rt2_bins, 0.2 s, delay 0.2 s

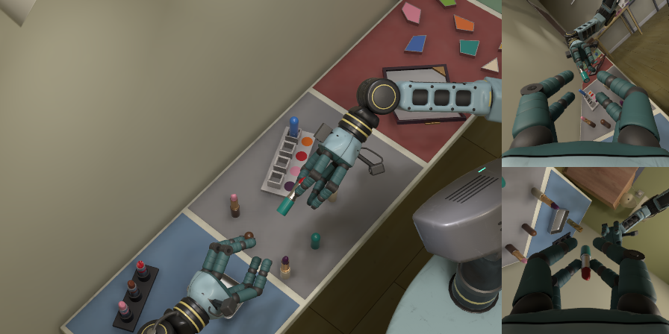R 408 -67 990, -1 90 -43, -52 36 77, 21, tips 19 -18 131, 19 18 131, -19 13 130, -19 -13 130. L 395 96 1009, 0 -100 0, -71 0 -71, 31, tips 19 24 131, 19 -24 131, -19 -24 131, -19 24 131. Base. Camera -62 527 2288, 38 -37 -85, -74 -67 -4

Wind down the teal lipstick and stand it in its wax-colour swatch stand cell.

0 126 130 127 146 118 128 208 128 128 128 128 128 128 128 128 128 128 128 128 128 98 128 128 128 128 184 128 128 128 128 128 128 128 128 128 128 128 128 128 128 128
